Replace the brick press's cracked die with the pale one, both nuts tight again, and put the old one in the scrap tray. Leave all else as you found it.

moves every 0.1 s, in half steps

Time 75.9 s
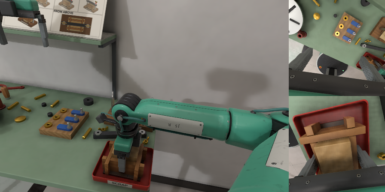C530 R492611337500600500515500599078e579544303 L404531377499600500598501517110e348487303

R498500499500500500460
R500500497500500500460
R500500497500500500460
hold
R498496499
R498488499
R498470499
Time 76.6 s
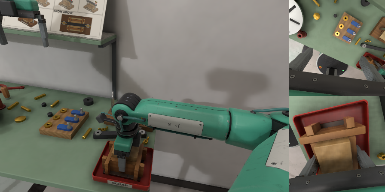C530 R492611337500600499515501599077e579543303 L404531377499600499598501517110e348487303

R498456496e499478504
R498466496
hold
R498496499
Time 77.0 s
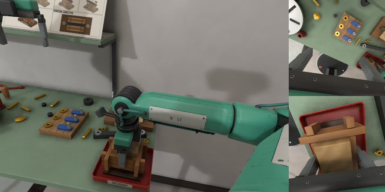C530 R492606336500600500515500599077e579540303 L404530377499600500598501517110e348487303

hold
hold
hold
hold
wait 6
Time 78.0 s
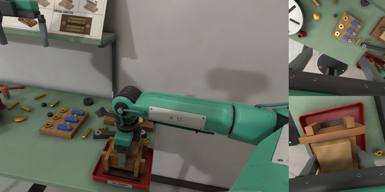C530 R492606337500600500515500599077e579540303 L404531377499600499598501517110e348487303

R498474506
R497454518
R495448544499500502500
R496454566
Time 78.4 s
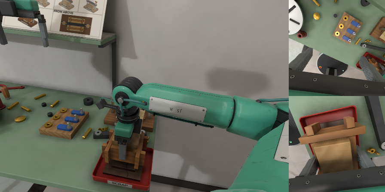C530 R491599341499600499515501599077e578538305 L404530377499600500598501517110e348487303

R495466581499500502500
R494474585498498503500
R494482588
R494484588499500502500
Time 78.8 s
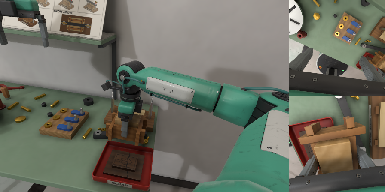C530 R490594360498600497514504599077e571537312 L404531378499600499598501517110e348487303

R496486589499500502500
R497488588499500502500e454494538
R497490588499500502500e447494541
R499490589499500502500e446492540
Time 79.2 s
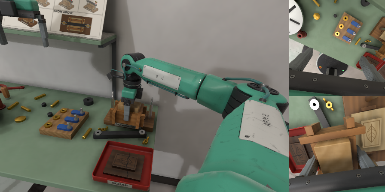C530 R489592380496600494514506599077e562537319 L404531377499600500598501517110e348487303

R504492588499500502500e440498540
R508494586e439502539
R513508577500500500500e443502533
R514522562500500500500e447512528
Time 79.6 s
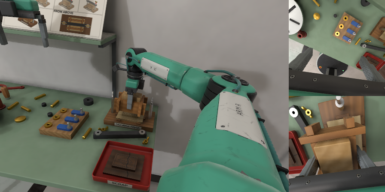C530 R491593398495600492514508599077e551536327 L404531377499600499598501517110e348487303

R511528536e465514517
R506530512
R503516500502500501500
R500502497
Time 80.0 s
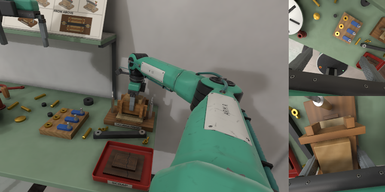C530 R492599404494600492514508599077e547539328 L404531377499600500598501517110e348487303

R498494496500500500500
hold
hold
hold
